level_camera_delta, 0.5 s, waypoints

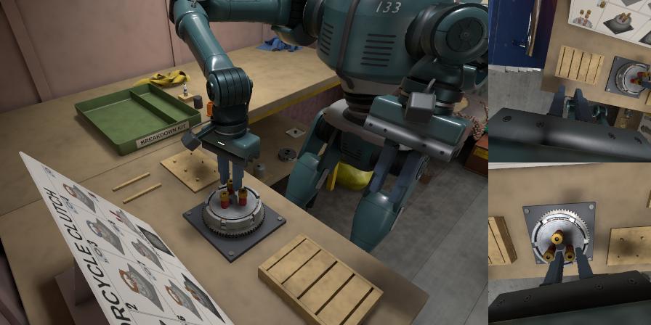R -32 421 517, -2 100 0, -78 -1 62, 24. L 201 296 343, -19 97 -17, -67 0 74, 18. Base. Camera 515, -1 58 81, 100 1 0

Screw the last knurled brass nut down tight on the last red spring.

R500500500500488500476 L500500501 B500500500
